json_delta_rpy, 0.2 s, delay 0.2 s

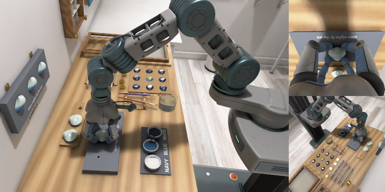R 636 97 38, 0 0 -100, 66 75 0, 46, tips 0 -31 157, 32 0 158, 0 33 158, -33 0 158. Base. Camera 501 621 670, 1 -77 -64, -99 -7 8

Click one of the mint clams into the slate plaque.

{"arm": {"grip": 0.36, "index": {"index_x": 1.1, "index_y": 0.0, "index_z": -0.2}, "middle": {"middle_x": 0.0, "middle_y": 1.0, "middle_z": -0.2}}}
